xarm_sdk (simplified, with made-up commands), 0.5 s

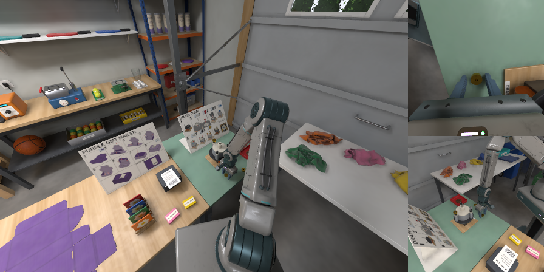R 461 -102 15, 1 1 -100, 90 44 1, 42. Base. Camera 5 135 822, 72 -13 -68, -18 -98 0
arm.set_servo_cartesian([460.7, -101.7, 15.1, 179.3, -0.4, 116.2])
arm.set_gripper_position(324)
base.move(0.0, 0.0, 0.0)

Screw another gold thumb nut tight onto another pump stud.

arm.set_servo_cartesian([460.6, -101.0, 14.6, 179.5, -0.2, 116.2])
arm.set_gripper_position(1)
